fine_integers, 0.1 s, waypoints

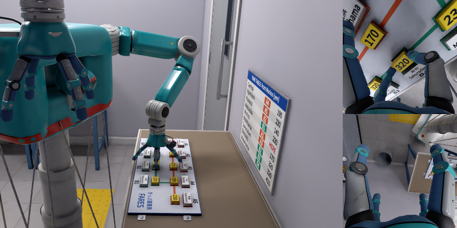R 366 -329 1281, 0 -1 -100, 23 97 -1, 126, tips 0 -73 123, 72 0 123, 0 72 123, -72 0 123. L 277 246 856, 1 0 -100, 36 -93 0, 33, tips 0 27 123, 90 0 113, 0 -20 124, -90 0 113. Base. Camera 717 -666 1435, -36 86 -35, 92 40 3
36635,-32917,128116,3620,31200,-101,12610,0,-7258,12321,7241,0,12327,0,7239,12327,-7240,0,12327,27687,24638,85623,-30875,-5796,-88,3295,0,2683,12324,9032,0,11272,0,-1952,12374,-8958,0,11321,0,0,0

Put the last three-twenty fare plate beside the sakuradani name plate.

36709,-32906,128100,3485,31192,-25,12610,0,-7253,12323,7235,0,12329,0,7235,12329,-7235,0,12329,27631,24626,84966,-30862,-5930,-99,1845,0,2391,12247,9072,0,11234,0,-1519,12232,-9015,0,11299,-74,4,-10
